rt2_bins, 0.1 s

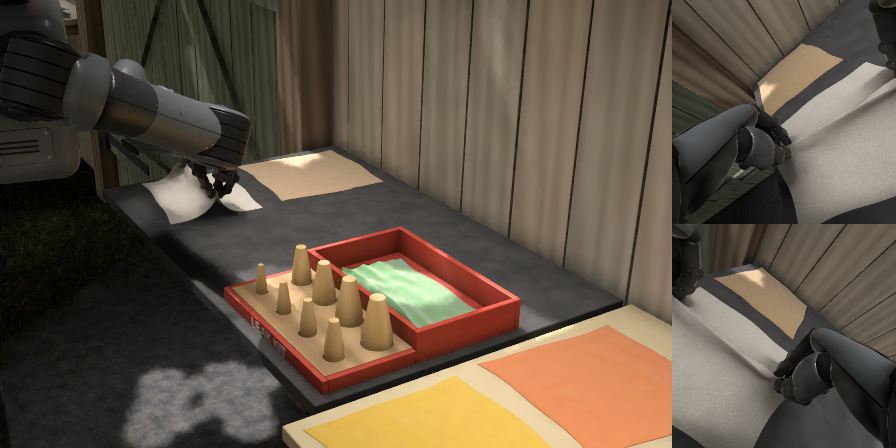R 391 245 50, 0 1 -100, 98 21 1, 0, tips 16 37 122, 24 50 125, 6 53 122, -14 43 56. L 349 438 49, -1 0 -100, -98 -21 1, 0, tips 18 -50 122, 25 -66 124, 6 -61 124, -14 -43 56. Base. Camera 113 -1460 722, 27 87 -40, 95 -30 0

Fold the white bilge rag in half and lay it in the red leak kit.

0 129 128 131 128 128 128 255 128 128 128 128 128 128 128 128 128 128 128 128 129 128 131 128 128 128 255 128 128 128 128 128 128 128 128 128 128 128 128 128 128 128
